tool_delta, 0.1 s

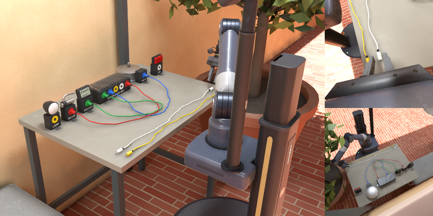R 277 829 1912, -30 87 -39, -80 0 60, 26. Base. Camera 886, 0 46 89, 100 -1 0

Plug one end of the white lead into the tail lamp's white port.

R494499519500500501500 B500500500
